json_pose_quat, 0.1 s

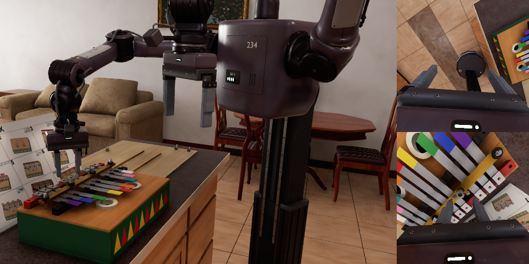R 556 -265 166, 0 0 -100, 98 -17 0, 42. L 478 186 410, 0 0 -100, 0 -100 0, 110. Base. Camera 906 743 548, -62 -75 -24, -78 63 5
{"right": {"position": [0.556, -0.265, 0.166], "rotation": [0.001, 0.766, 0.643, 0.001], "gripper": 0.042}, "left": {"position": [0.478, 0.186, 0.410], "rotation": [0.000, -1.000, 0.000, 0.001], "gripper": 0.110}, "base": [0.000, 0.000, 0.000]}

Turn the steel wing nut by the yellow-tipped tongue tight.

{"right": {"position": [0.542, -0.267, 0.166], "rotation": [0.000, 0.757, 0.653, 0.001]}}
